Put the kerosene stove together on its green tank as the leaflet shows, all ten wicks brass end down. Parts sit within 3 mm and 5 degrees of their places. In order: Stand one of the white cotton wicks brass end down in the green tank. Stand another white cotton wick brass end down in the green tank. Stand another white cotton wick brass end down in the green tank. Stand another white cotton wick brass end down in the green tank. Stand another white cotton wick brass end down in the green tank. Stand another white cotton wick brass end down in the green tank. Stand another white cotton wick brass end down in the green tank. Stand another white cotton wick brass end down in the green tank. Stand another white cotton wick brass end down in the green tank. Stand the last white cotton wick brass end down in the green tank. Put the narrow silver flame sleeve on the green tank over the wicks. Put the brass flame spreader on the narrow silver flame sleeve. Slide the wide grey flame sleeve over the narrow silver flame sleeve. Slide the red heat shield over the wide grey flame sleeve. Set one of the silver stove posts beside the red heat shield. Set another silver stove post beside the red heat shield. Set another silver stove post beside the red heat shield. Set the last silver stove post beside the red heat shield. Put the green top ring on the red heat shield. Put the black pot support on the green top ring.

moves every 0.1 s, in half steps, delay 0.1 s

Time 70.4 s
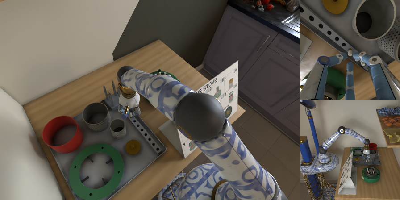C557 R487673341500600500422500563020t500482646i516509647m485509646e530573284

R500498500
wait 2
R500516500
R498532501t500503500i497499500m502499500
R498536501499500498500t500505500i495497500m504498500
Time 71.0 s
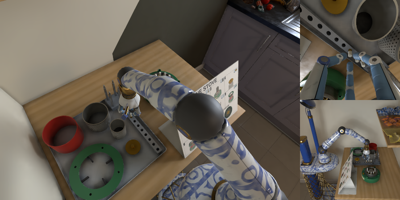C557 R486678342500600500422500563017t500484647i515509647m485508647e529574285

R501530502
R502516499t500504500i496497500m504497500
Rt500503499i496498498m504498498
R500500500t500506497i491495495m508495495
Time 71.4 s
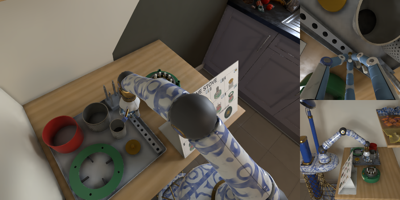C557 R487681341500600500422501563009t500488647i511506647m489506647e528576286

Rt500510494i486492491m513493492
Ri487493492
hold
R500496500
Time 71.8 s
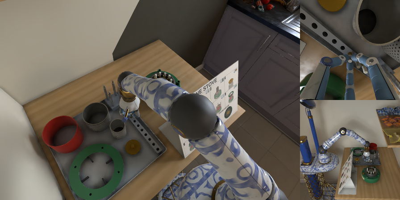C557 R487681342500600500422501563006t500489645i509506646m490506645e528576286

R500480500t500508496
R500462500
R502448503500496500500
R507440512500492500500
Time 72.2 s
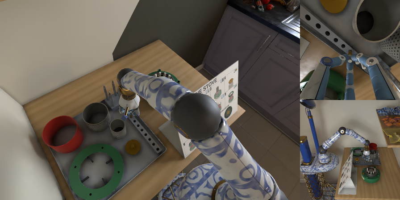C557 R487674342500600500421500562006t500489645i509506646m490506645e530573285

R520436532500484500500
R534434552500476500500
R546444571498470501500
R552456582498468501500
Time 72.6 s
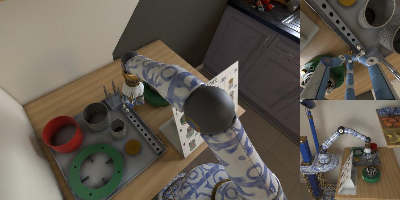C557 R493660352500600500412500548006t500489645i509506646m490506645e536570289

R554470585500466500500
R554476585500464500500
R555480586500464500500
R557484588501468502500
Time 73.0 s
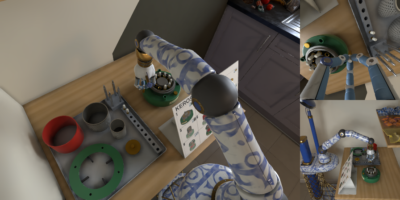C557 R505654371500600499403500523006t500489645i509506646m490506645e543576302

R554492585503472500500
R551504577502476499500
R534520552500484500500
R515528526
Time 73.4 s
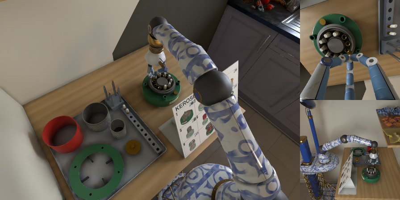C557 R515655387500600499400500506006t500489645i509506646m490506645e548588314

R503520508501498502500
hold
hold
R500498500502500499500i489492493m512493493
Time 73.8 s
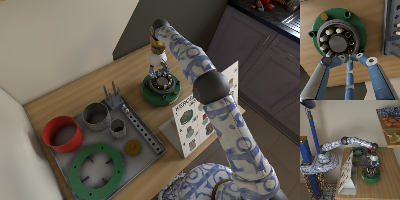C557 R515658388500600499400500505006t500489645i509506646m490506645e548589314

hold
hold
hold
R500502497
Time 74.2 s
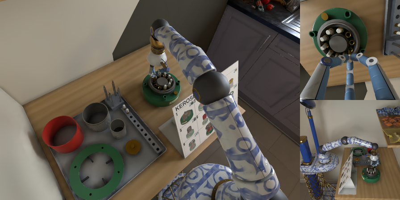C557 R515658388500600500400500505006t500489645i510505646m490506645e548589314

R499506496499500498500
R499508496
R500510497
R502510499
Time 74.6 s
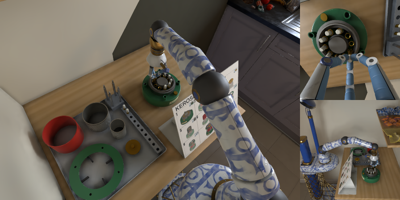C557 R515659387501600499400501505006t500489645i510505646m490506645e548588314

R500510500
R500512500
R500512500
R500510500
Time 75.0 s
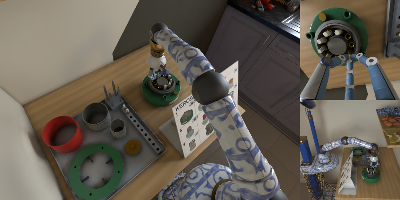C557 R515662387501600499400501505006t500489645i510505646m490506645e547589314

R500510500
R500512500
R500512500e492504499
R500510500
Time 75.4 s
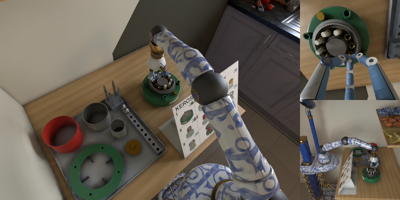C557 R515664387501600499400501505006t500489645i510505646m490506645e547590314

R500510500
R503510500
R503508500
R500504500
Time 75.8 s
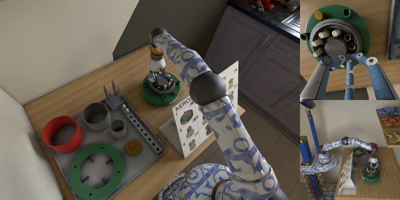C557 R515667387501600499400501505006t500489645i510505646m490506645e546590314

hold
hold
Rt500508496i490495494m510494494
R500498500t500503499i496498498m504498498
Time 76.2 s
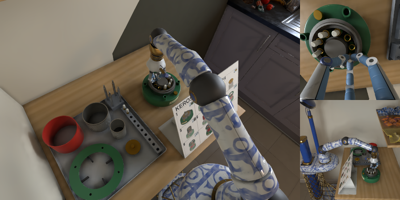C557 R515667387501600499400501505006t500489645i510505646m490506645e546590314

Rt500499500i501500500m499500500
R500494500t500499500i501500500m499501500
R500480500t500498500i501501500m499501500
R500462500t500498500i502501500m498501500
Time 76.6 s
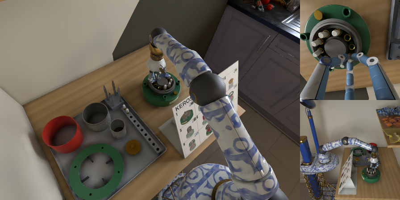C557 R515665388501600500400501505010t500487646i512506646m488507646e546590314

R495450494500504500500t500497500m498501500
R488446484500510500500i502501500
R466458460500518500500t500498500i502502500m498501500
R448476437500526500500t500498500i502502500
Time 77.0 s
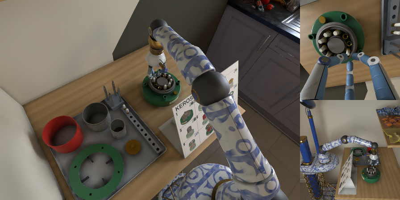C557 R512655383501600500401501512015t500484646i514507646m486508646e545584310

R437496427500532500500
R436514426500534500500m499501501
R439524429499534498500
R441526429499534498500
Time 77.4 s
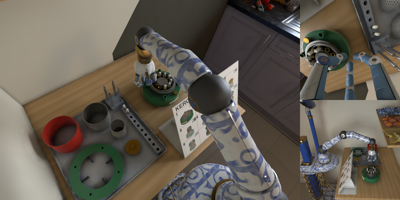C557 R498657367501600500407501536019t500483646i515509646m485509647e538577299

R440532427498534501500i501500500
R439536429500532503500
R444542435500528500500e462504461
R453548443500524500500e464512467
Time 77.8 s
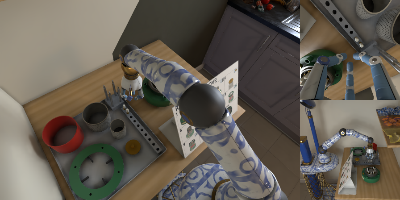C557 R486665352500600500418500557019t500482646i516509646m485509647e531576290

R469548464500516500500
R488538484
R498522497498502501500
hold
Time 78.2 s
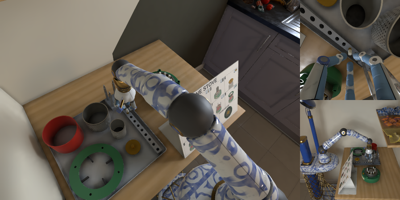C557 R482673347500600500423500563019t500482646i516509646m485509647e527579288

hold
hold
hold
R503516500
R503532500t500502501i498499501m503498500
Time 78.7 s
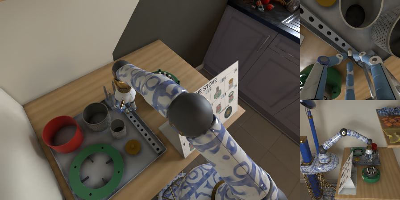C557 R482673347500600500423500563019t500482646i516509646m485509647e527579289

R501538502t500504501i496498501m505497500
R500532500t500504500i496498500
R500518500t500501499i498499499m502499499
R500506500t500505498i494497497m506497497
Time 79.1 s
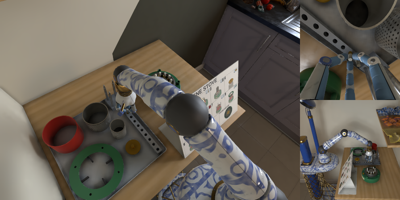C557 R482681347500600499423500563011t500486647i513507647m489507647e526582290

Rt500502500i497499500m501499500
Rt500501500i497498499m503498499
Rt500504498i492495496m508495496
Rt500509495i488493492m513492492
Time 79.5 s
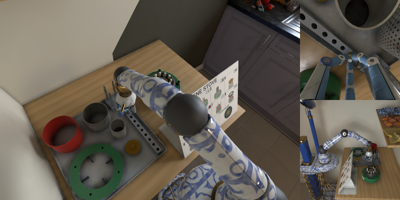C557 R482681347500600500423500563009t500487646i511506647m490506646e526582290

R500496500i488493492
R500480500m512494493
R500462500
R501448502
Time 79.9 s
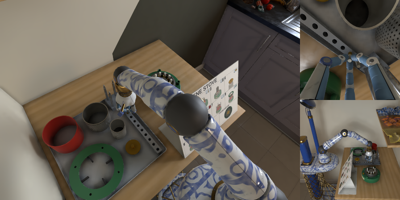C557 R482677347500600500423500563006t500488646i510505645m491505646e527580289

R505440503i489494494
R518428514502502499500
R534420524502506499500
R553428538500506500500
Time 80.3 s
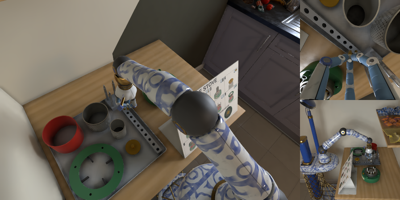C557 R485664349500600501423500564006t500488646i510505646m491505646e531574288

R570442550498508501500
R581462558499508498500
R585478560499508498500
R587486562500508500500e528500529
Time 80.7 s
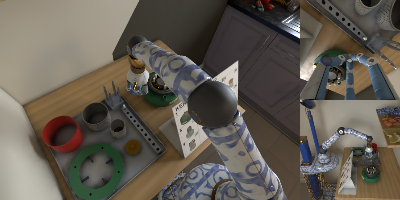C557 R500653360500600500427500569006t500488646i510505646m491505646e540571293

R587492562500508500500
R584502558500506500500
R575514553500506500500
R549524533
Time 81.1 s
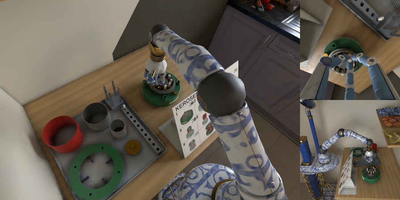C557 R518652374500600499431500572006t500488646i510505646m491505646e546572301

R521530514
R507522505502500499500
hold
hold
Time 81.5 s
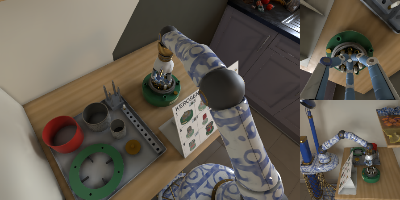C557 R523657377500600500432500573006t500488646i510505646m491505646e546574303

hold
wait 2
R499504498500500497500
R498508497499500496500
R499510498
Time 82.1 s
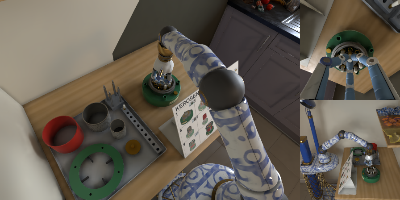C557 R523658377501600500432501573006t500488646i510505646m491505646e545575302

R500510500
R500512500
R500512500
R502512499
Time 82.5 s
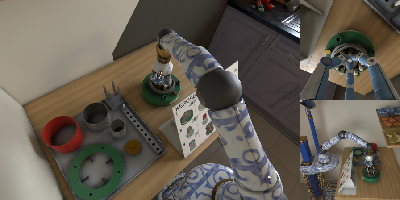C557 R522660377502600500432502573006t500488646i510505646m491505646e545576303

R502510499
R500510500
R500510500
R500510500
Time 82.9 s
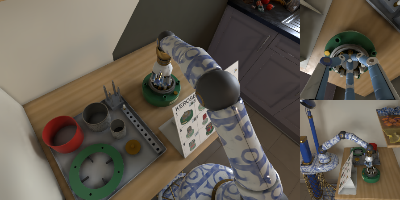C557 R523663377502600500432502573006t500488646i510505646m491505646e545576303

R500510500
R500512500
R500512500
R500510500
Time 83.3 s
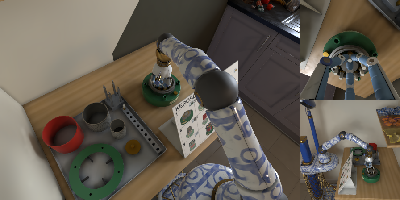C557 R523665377502600500432502573006t500488646i510505646m491505646e544577304

R500506500
hold
R502500499
hold
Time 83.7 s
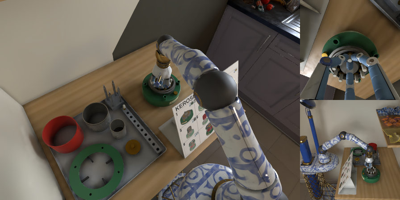C557 R523667377502600500432502573006t500488646i510505646m491505646e544577304

Rt500507496i491494495m510494494
Rt500503499i496498498m504498498
R500498500t500499500i501500500m499500500
Rt500499500i501501500m499501500
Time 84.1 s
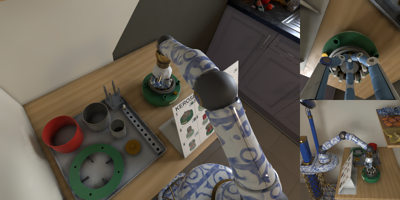C557 R523666377502600500432502573008t500487646i511506646m490505646e544577304

R500496500t500498500i501501500m499501500
R500484500t500498500i502501500m498501500
R500468500t500497500m498501500
R496454498t500499500i502501500m498501500
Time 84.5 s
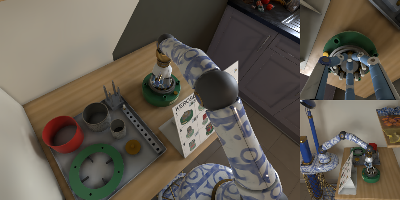C557 R523663377502600500432502573013t500484646i513507646m488507646e545576303

R488448494501500502500t500499500i502501500m497502500
R465456482502500503500t500499500i502501500m497502500
R437468468504498505500
R418490458505498506500i501501500
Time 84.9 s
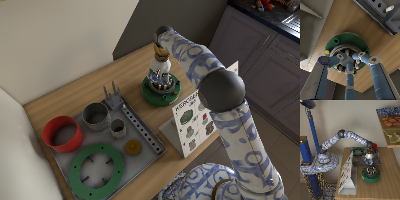C557 R515654373500600502431499573018t500483646i515508646m485508646e544572299

R414510456506498508500
R413522454506496508500t500499501e464498464
R413528454508496507500e463502466
R416532454508498507500
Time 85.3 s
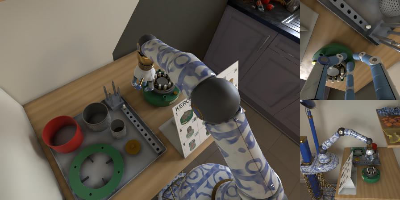C557 R496658363494600507430491571019t500482647i515509646m485509646e537571291

R418536458506498508500
R425542460505498506500
R434548465504498505500
R457546478
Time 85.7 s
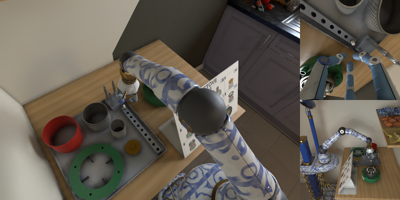C557 R480667354490599510430486570019t500482647i515509646m485509646e530574287

R483538491502500503500
R496524498
hold
hold
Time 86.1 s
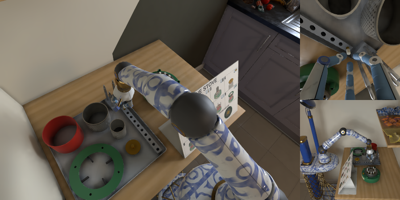C557 R477672353489599511430484569019t500482647i515509646m485509646e528577287

hold
hold
R502518499
R502536499t500504500i498499501m501499501
R500540500t500506500i497498501m503498501
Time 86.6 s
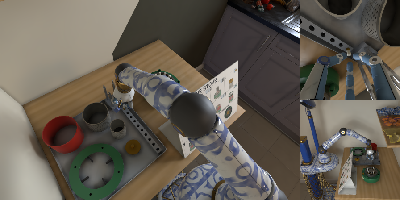C557 R477676353489599511430484569019t500483647i515509646m485509646e527578288

R501534502t500506499i496498500m504498500
R501520502t500502499
Rt500504498i494497497m505497497
Rt500507497i490494495m510494495
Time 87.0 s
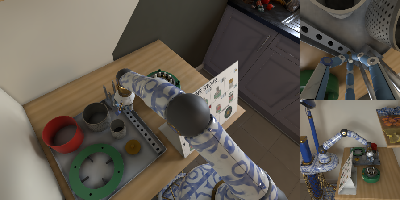C557 R477681353489599511430484569010t500488646i512507646m488507646e527580289

Rt500511495i486492492m513492492
hold
Ri488493493m512494493
R500496500
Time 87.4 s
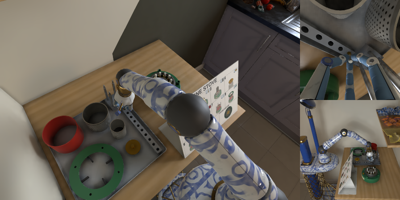C557 R477681353489599511430484569006t500490646i510506646m490505646e527580289

R500480500
R500464500
R504450502500502500500
R508442507500508500500
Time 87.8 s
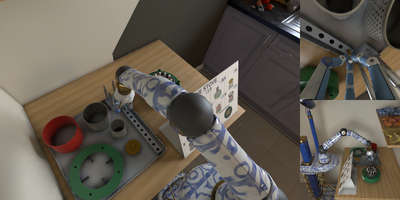C557 R477674353489599511430484570006t500490646i510506646m490506646e528577288

R526436517497516500500
R545432531497524500500
R561442541499530498500
R569456545499532498500e517486505
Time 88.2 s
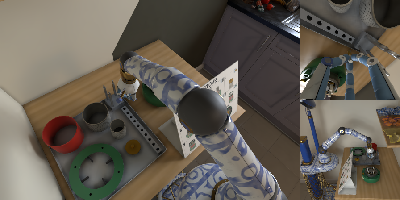C557 R486661359491599512443485581006t500490646i510506646m490506646e533572288

R571468548499534498500e515494509
R572474550502534499500
R576478552502534499500
R581482554500534500500
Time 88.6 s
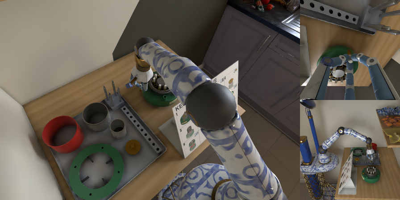C557 R502654370495599514465485592006t500490646i510506646m490506646e537570290

R578492553500530500500
R572502550502524499500
R548518531502516499500
R524528514
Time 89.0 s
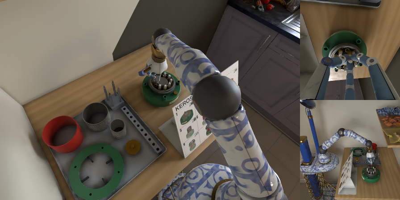C557 R517655380497599515482485597006t500490646i510506646m490506646e541572296

R508520504
hold
hold
R497498500500502500500
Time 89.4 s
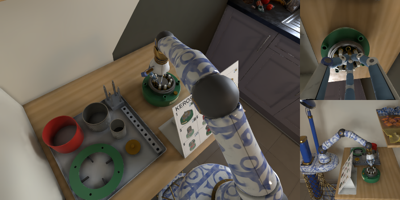C557 R518658381497599515483485597006t500490646i510506646m490506646e541573297

hold
R500500500500500500500
hold
Rm512495493
hold
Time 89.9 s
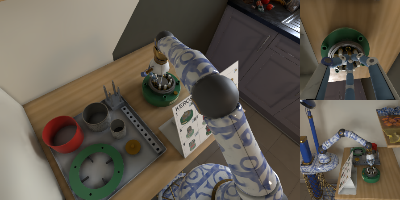C557 R517658381498599515484485597006t500490646i510506646m490506646e541573297

R499504498498500501500
R499508498497500502500
R499510498
R499510498
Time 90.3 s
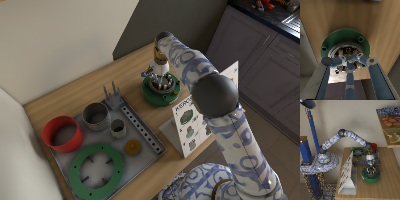C557 R517659381497599514484486598006t500490646i510506646m490506645e541573298

R500512500
R500512500
R502510499
R502510499
